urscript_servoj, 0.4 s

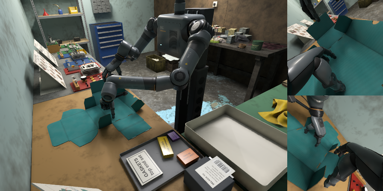R joints 20 37 -44 130 8 -96 48, 482 -116 152, 0 -17 -99, 99 12 -2, 90, tips 17 -6 124, 28 99 125, 6 101 124, -17 101 121. L joints 41 25 -42 75 74 -68 -54, 585 32 17, 0 -1 -100, -3 100 -1, 59, tips 16 5 123, 28 -98 125, 6 -44 74, -13 -41 66. Torso joints 692. Base. Camera 797 857 597, -42 -76 -50, -86 50 -5
servoj([0.3533, 0.6465, -0.7744, 2.2646, 0.1463, -1.6806, 0.8380]) # right
rq_move(16) # right
set_thumb([0.017, -0.006, 0.124]) # right
set_index([0.028, 0.099, 0.125]) # right
set_middle([0.006, 0.101, 0.124]) # right
set_ring([-0.017, 0.101, 0.121]) # right
servoj([0.7147, 0.4316, -0.7270, 1.3054, 1.2995, -1.1793, -0.9480]) # left
rq_move(99) # left
set_thumb([0.016, 0.005, 0.123]) # left
set_index([0.028, -0.098, 0.125]) # left
set_middle([0.006, -0.044, 0.074]) # left
set_ring([-0.013, -0.041, 0.066]) # left
set_torso([0.692])
set_base([0.000, 0.000, 0.0000])

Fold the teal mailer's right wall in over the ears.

servoj([0.0950, 0.7876, -0.9177, 2.3967, -0.2308, -1.2978, 0.9724]) # right
rq_move(37) # right
set_thumb([0.017, -0.002, 0.124]) # right
set_index([0.028, 0.097, 0.125]) # right
set_middle([0.006, 0.099, 0.124]) # right
set_ring([-0.017, 0.098, 0.121]) # right
servoj([0.7052, 0.4181, -0.7352, 1.2584, 1.3061, -1.1640, -0.9877]) # left
rq_move(139) # left
set_thumb([0.017, 0.001, 0.124]) # left
set_index([0.028, -0.094, 0.125]) # left
set_ring([-0.013, -0.041, 0.065]) # left
set_torso([0.691])
set_base([0.000, 0.000, 0.0004])
